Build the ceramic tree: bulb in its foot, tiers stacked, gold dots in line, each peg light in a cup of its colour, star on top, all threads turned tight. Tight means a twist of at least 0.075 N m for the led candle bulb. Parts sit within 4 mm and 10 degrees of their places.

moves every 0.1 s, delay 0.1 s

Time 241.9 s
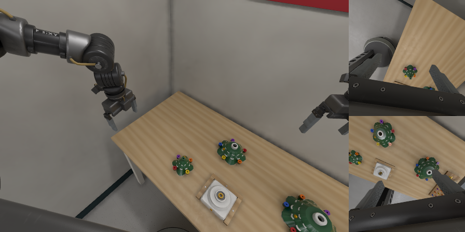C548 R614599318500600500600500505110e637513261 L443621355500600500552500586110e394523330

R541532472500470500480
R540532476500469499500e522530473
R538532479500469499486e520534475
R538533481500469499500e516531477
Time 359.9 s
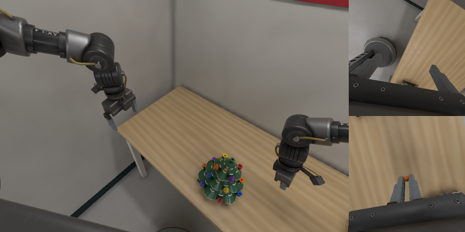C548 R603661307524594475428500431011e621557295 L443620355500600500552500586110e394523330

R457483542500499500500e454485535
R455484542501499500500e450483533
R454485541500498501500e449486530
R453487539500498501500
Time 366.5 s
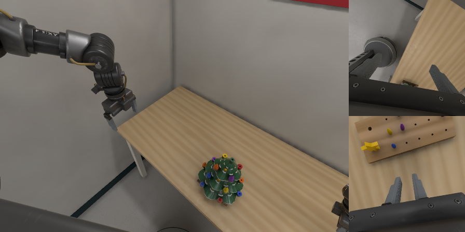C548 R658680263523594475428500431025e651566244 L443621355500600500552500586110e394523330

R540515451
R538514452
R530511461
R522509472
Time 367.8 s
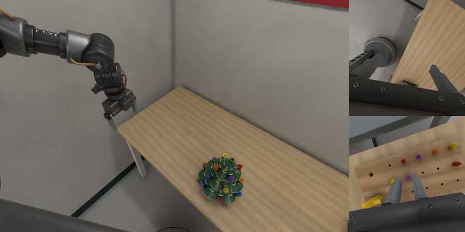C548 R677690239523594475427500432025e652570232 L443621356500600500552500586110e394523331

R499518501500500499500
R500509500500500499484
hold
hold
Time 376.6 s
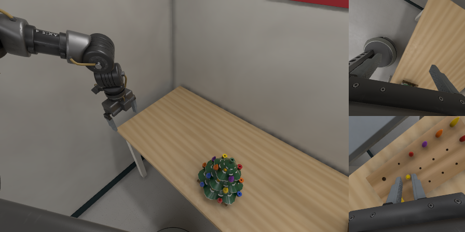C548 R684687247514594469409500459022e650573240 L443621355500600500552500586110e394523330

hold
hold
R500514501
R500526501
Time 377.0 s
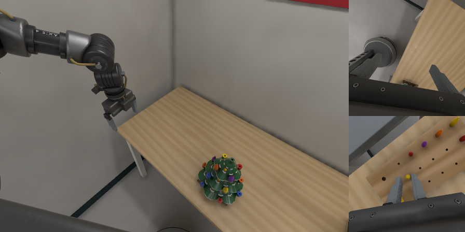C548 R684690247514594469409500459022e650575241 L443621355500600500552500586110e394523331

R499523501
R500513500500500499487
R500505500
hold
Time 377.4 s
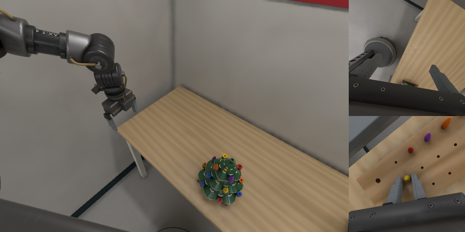C548 R684697247515594469409500459012e647581244 L443621355500600500552500586110e394523330

hold
R500498500
R500488500
R497477501500500500497
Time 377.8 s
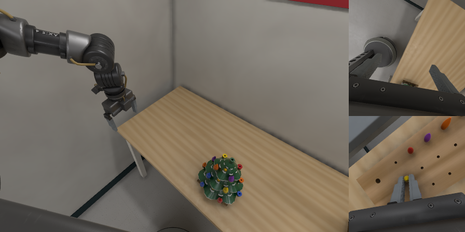C548 R684694247515594469409501459011e648578243 L443621355500600500552500586110e394523330

R484471503
R468468507500502501500
R457464513500503501500
R453463519500504500500
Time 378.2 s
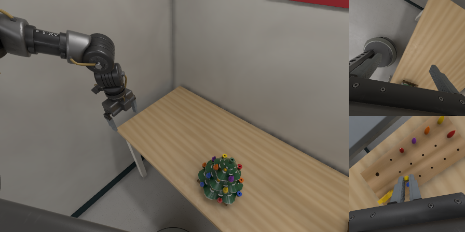C548 R672681251514594469408500461011e652567236 L443621356500600500552500586110e394523331

R451464525500504500500
R452466528499504500500
R453468532499505500500
R454470535499505501500e495489533
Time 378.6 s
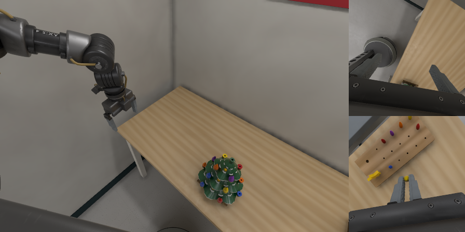C548 R651666262513594469406501466011e652562239 L443621355500600500552500586110e394523330

R454471537499505501500e492482542
R454472540499506500500e488478548
R455475540499506500500e483477552 Le499501500
R455476542500505500500e479476552 Le499500500
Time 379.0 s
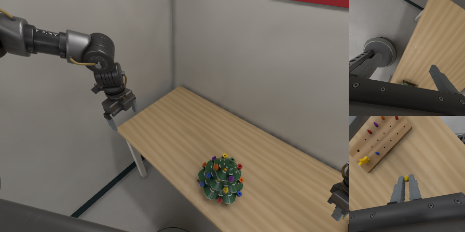C548 R632653279510594467404501474011e647553258 L443620355500600500552500586110e394523330

R455479543500505501500e475476551
R455482543499505501500e471482550
R455483543499505500500e468488547
R454486542500505500500e465488544
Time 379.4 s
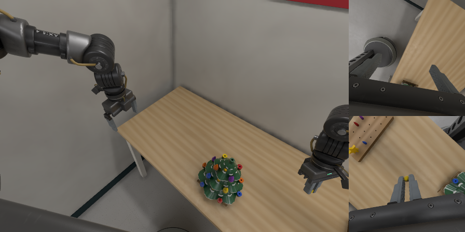C548 R613645297507594466402501481011e635545280 L443621355500600500552500586110e394523330

R452488543501505501500e460485543
R450490541500505501500e459491540
R449493538500505500500
R446495537500504500500
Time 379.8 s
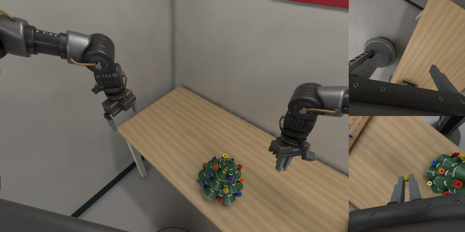C548 R591641315504594466401501488011e617542297 L443621355500600500552500586110e394524330

R445498533500504500500e451497532
R442500529501504500500e451496528
R441502524501504500500
R441504517500503501500
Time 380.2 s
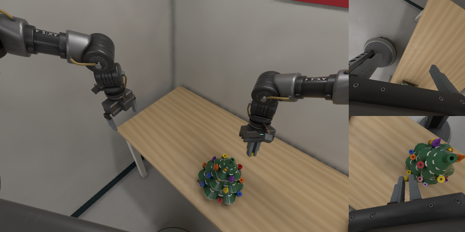C548 R566641328503594466400501494011e596542310 L443621355500600500552500586110e394523330

R452506510500502501500
R465507504
R482504501
R495501499
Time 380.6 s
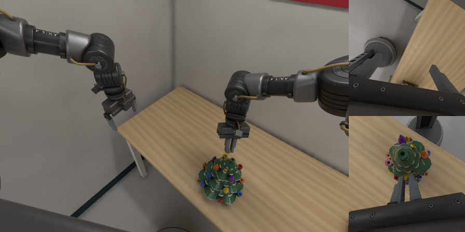C548 R550643331502594465400500496011e584546314 L443621355500600500552500586110e394523330

hold
hold
R501505500
R501510501501500500500
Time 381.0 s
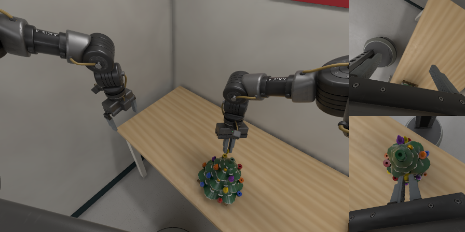C548 R550644331501594466400500496011e584547314 L443621355500600500552500586110e394523330

R500511501
R501510501
R501511500
R500511499
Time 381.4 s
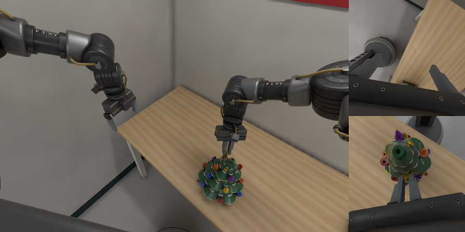C548 R551649331501594466400500496011e584550314 L443621355500600500552500586110e394523330

R500507500
R500502500
hold
hold
R500500500500500500511
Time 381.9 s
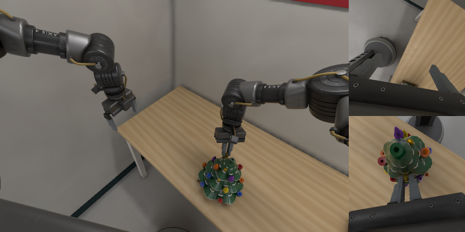C548 R551651331501594466400500496011e584551314 L443621355500600500552500586110e394523330

hold
hold
hold
R500498501
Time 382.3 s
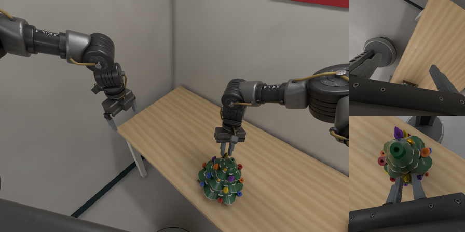C548 R551651331501594466400500496022e584551315 L443621355500600500552500586110e394523330

R500490508
R502481513
R513477505
R527476491
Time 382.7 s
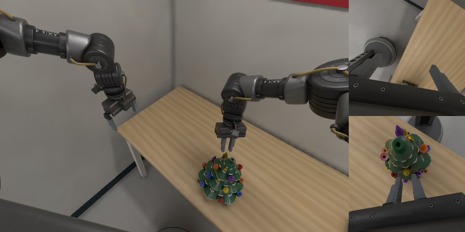C548 R553644334501594466400500496022e584547314 L443621355500600500552500586110e394523330

R542478479
R552482471e552480477
R555489466e552484473
R553496465
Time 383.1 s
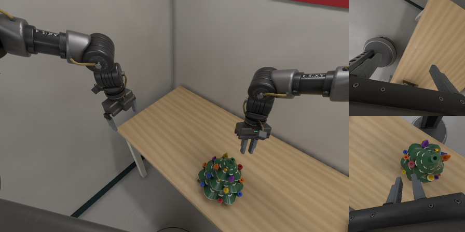C548 R573637323501594467400500496022e605539305 L443621355500600500552500586110e394524330

R551503465
R549508464
R549514462
R548518462500501500500
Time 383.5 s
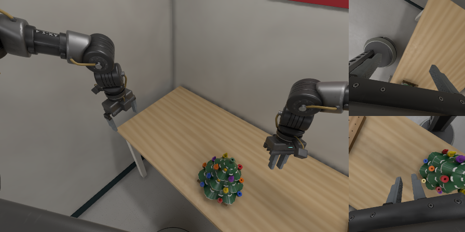C548 R595640307501594467400500496022e625540290 L443621355500600500552500586110e394524330

R548521460e533510464
R546523460e528511465
R543524461e528516462
R542526460e528522458
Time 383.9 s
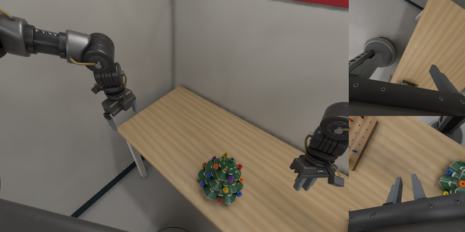C548 R615649291501594467400500497022e639544274 L443620355500600500552500586110e394523330

R542527460e525521458
R542527460e521522458
R541527459e518523457
R541527458500500499503e515523455
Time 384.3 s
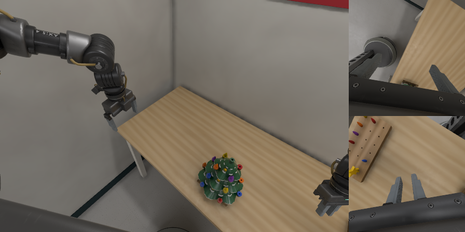C548 R633662273500594466400500497022e648555255 L443621355500600500552500586110e394524330

R540527458e511521458
R540526458e508517461
R540525457e506513464
R540524457500500500500
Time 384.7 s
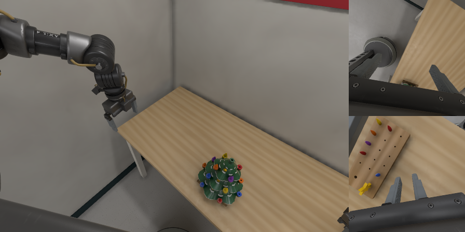C548 R650674255501594466400500497025e652563238 L443621355500600500552500586110e394524331

R540523456
R540522455
R540520455
R537517458
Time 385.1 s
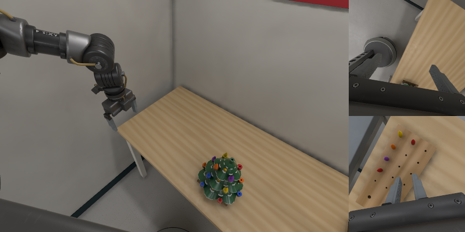C548 R668683235501594466400500497025e653566229 L443621355500600500552500586110e394524330

R531514465
R522510475
R512505487
hold
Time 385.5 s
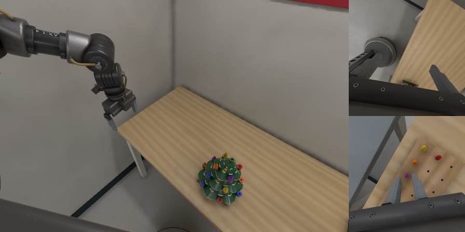C548 R678688224501594466400500497025e652568227 L443621355500600500552500586110e394524330

hold
hold
hold
hold
R500514499
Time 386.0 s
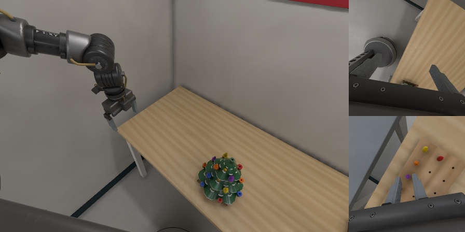C548 R678687224501594466400500497025e653568227 L443621355500600500552500586110e394524330

R499526500
R498523500
R499513501500500500484
R500505500
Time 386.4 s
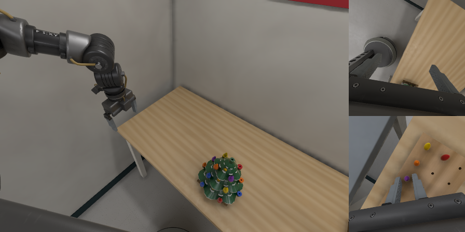C548 R678696224501594466400500497025e650576232 L443621355500600500552500586110e394523330

hold
hold
hold
hold
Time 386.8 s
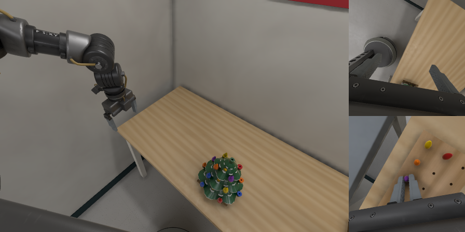C548 R678697224501594466400500497011e650576232 L443621355500600500552500586110e394524330

R500498499500500500497
R500488499e504493491
R497479502e505484484
R484478514
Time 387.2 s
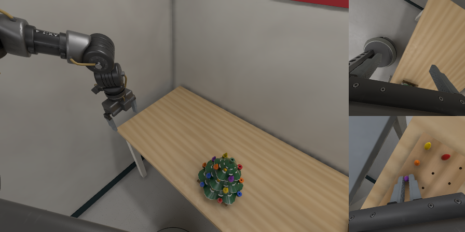C548 R677692224501594466400500497011e652572228 L443621355500600500552500586110e394523330

R470481529
R461484540499500500500
R456485545
R455487548
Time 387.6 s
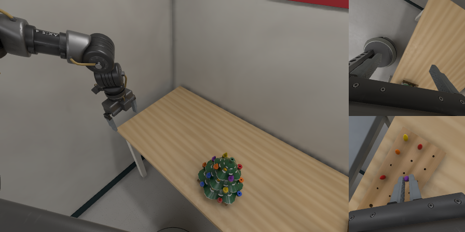C548 R662684240501594466400500497011e652568230 L443621355500600500552500586110e394523330

R456489548
R456490549
R457491549500501500500
R458492550500502500500e488503546
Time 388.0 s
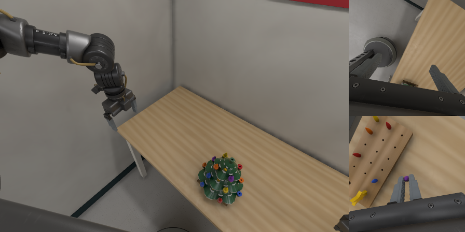C548 R643680261501594466400501498011e650570244 L443621355500600500552500586110e394523331

R457493551500502500500
R459494553500503500500
R459496553500504501500
R460498553500504501500e473505550
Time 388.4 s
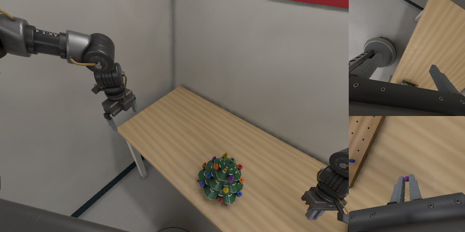C548 R625677283500594466400500502011e642572264 L443621355500600500552500586110e394523330

R461500552500504500500e468500552
R461500554500504500500e463499552
R462501554500505500500e459504548
R462503554500505500500
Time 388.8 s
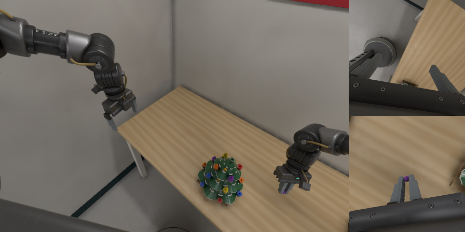C548 R608677306497594466400500509011e626573286 L443621355500600500552500586110e394523330

R461504553500505500500
R459505551500505500500
R456505550501504500500
R453504545501504500500
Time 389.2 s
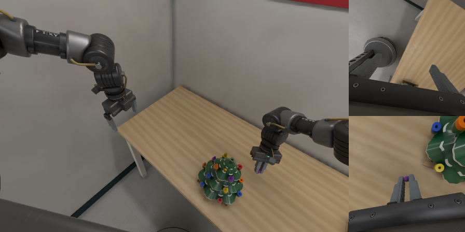C548 R590680329494594466401500516011e601578303 L443621355500600500552500586110e394523330

R448502540501504499500e425510527
R443497530500504499500e432502519
R442491521501504500500e450498513
R451490510501503500500e472494507
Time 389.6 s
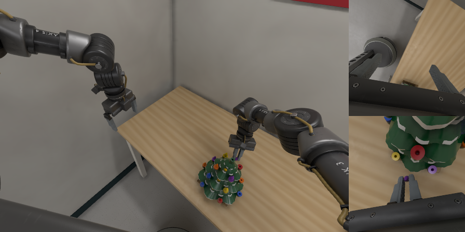C548 R567678342493594466402500522011e574580312 L443621355500600500552500586110e394523330

R465493502e488492504
R482496499500501500500
hold
hold
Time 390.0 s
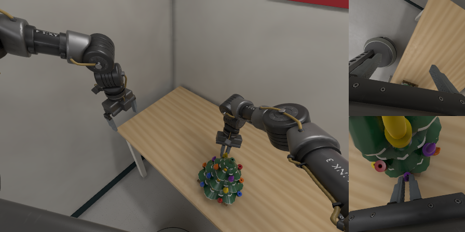C548 R557676343492594467403500524011e569578313 L443621355500600500552500586110e394524330

hold
R500505499
R500510498500499501500
R500511498
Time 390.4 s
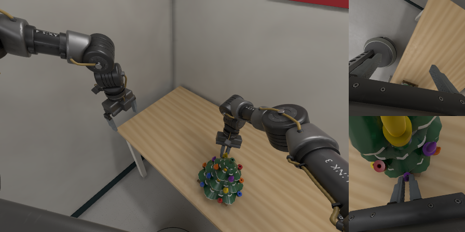C548 R557679342492594466403500523011e569580313 L443621355500600500552500586110e394524330

R501510500
R501511500
R500511500
R500507500
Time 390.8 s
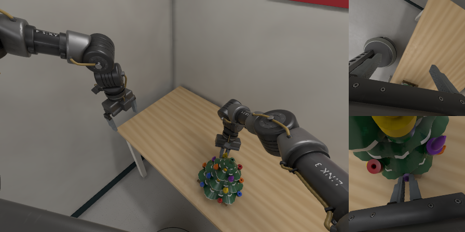C548 R557683342492594466403499523011e564584312 L443621355500600500552500586110e394524330

R499503500501500499500
R500500500
hold
hold
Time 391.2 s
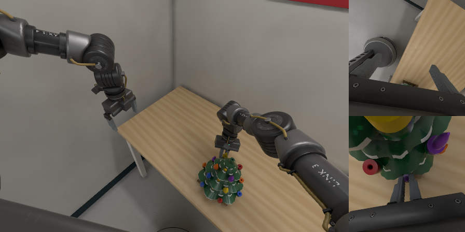C548 R557684342492594467403500523011e564585312 L443621355500600500552500586110e394524330

R500500500500500500511
hold
hold
hold
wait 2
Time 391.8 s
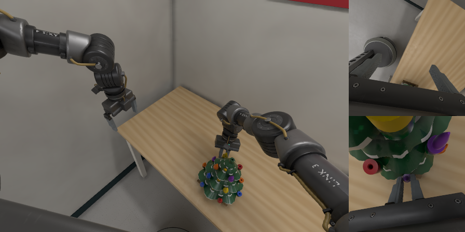C548 R557684342492594467403500523022e564585311 L443621355500600500552500586110e394524330

R500498501
R502490508
R506482513
R518480506
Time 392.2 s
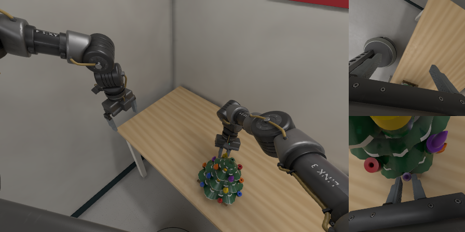C548 R557681344492594467403500523022e562583312 L443621355500600500552500586110e394524330

R531482495e545478503
R545483484e568473499
R553483478
R555485472
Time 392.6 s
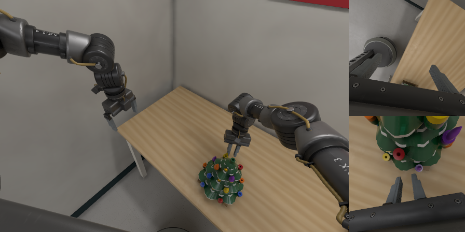C548 R573673341493594467403500523022e588572311 L443621355500600500552500586110e394523330

R552489469
R551492466
R549494465
R550497462
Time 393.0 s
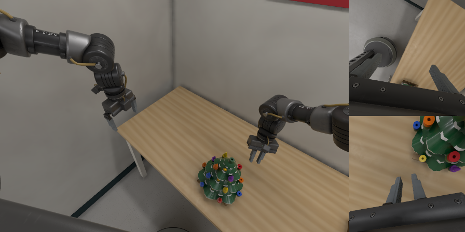C548 R595669328492594467403500523022e613567300 L443621355500600500552500586110e394524330

R550500460
R548503459
R546504457
R544505456
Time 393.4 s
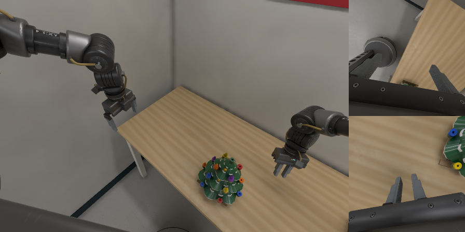C548 R616669311492594467403500523022e630564284 L443621355500600500552500586110e394524330

R542506456e528497466
R542508456e525499464
R541508455e524505461
R541509454
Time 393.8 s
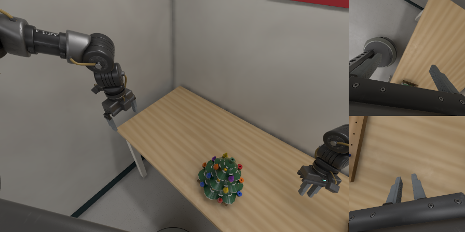C548 R635672292492594467403500523022e642564268 L443621355500600500552500586110e394523330

R542510453
R540511453
R539510453e512506464
R539510453
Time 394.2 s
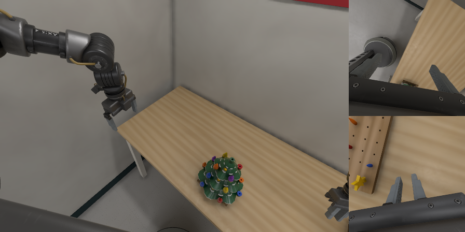C548 R652676272492594467403500523022e648566252 L443620355500600500552500586110e394523330

R539511453
R538512453500500500500
R538512453
R538513453
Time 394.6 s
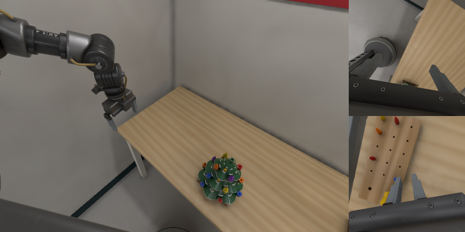C548 R669682251492594467403500523022e651569242 L443621355500600500552500586110e394524330

R536512456
R528510465
R520509474
R511505487
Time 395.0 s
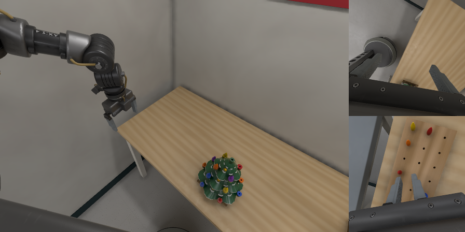C548 R683687234492594467403499523022e650575238 L443621355500600500552500586110e394524331

R503501496
hold
hold
hold
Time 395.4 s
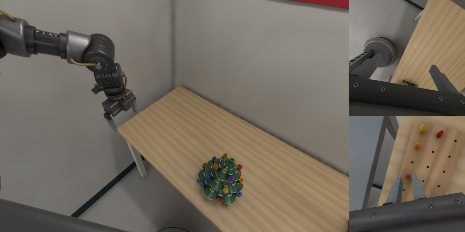C548 R685688232492594467403500523022e650576238 L443621355500600500552500586110e394524330

R500500500
R500508500
R500521500499501500500
R500524500
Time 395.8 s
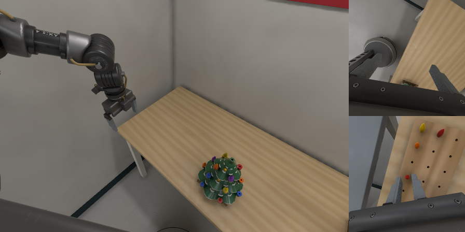C548 R685692232492594467403500524022e648580240 L443621355500600500552500586110e394524331

R500518500
R501509500501500500486
R500503500
hold
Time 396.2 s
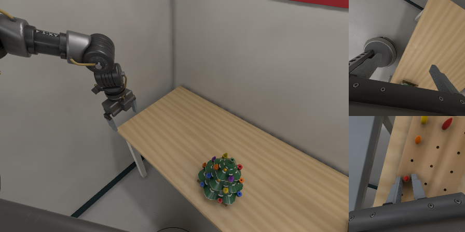C548 R685697232491594467403500524017e645586242 L443621355500600500552500586110e394524330

hold
hold
hold
R500493500
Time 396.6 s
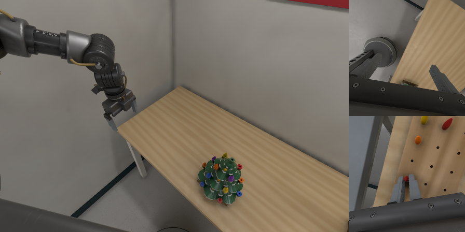C548 R685697232491594467403500524011e645586242 L443621355500600500552500586110e394524330

R500482500
R491477506500501500500
R475478518499504500500
R462481530499507500500
